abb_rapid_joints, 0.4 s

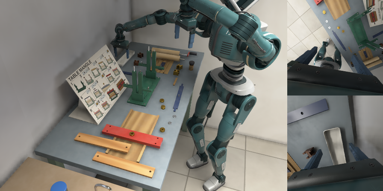R joints 76 64 -97 41 -78 74 -66, 448 -629 59, -2 2 -100, 67 -74 -3, 86. L joints 127 13 -90 93 -53 97 -98, 352 -9 420, 0 0 -100, 0 -100 0, 110. Torso joints 480. Base. Camera 1031 935 952, -35 -72 -61, -90 44 0
T_ROB_R: MoveAbsJ [75.7,63.9,-96.8,41.2,-78.4,74.1,-66.3], vmax, fine, tool0;
T_ROB_R: g_MoveTo 86.0;
T_ROB_L: MoveAbsJ [127.5,13.5,-89.9,92.7,-52.9,96.6,-98.5], vmax, fine, tool0;
T_ROB_L: g_MoveTo 110.0;
Set_torso [479.7];
Set_base [0.0,0.0,0.0];

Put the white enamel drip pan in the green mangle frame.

T_ROB_R: MoveAbsJ [73.4,66.3,-96.3,40.3,-77.0,73.1,-70.0], vmax, fine, tool0;
T_ROB_R: g_MoveTo 72.0;
Set_base [0.0,0.3,0.0];
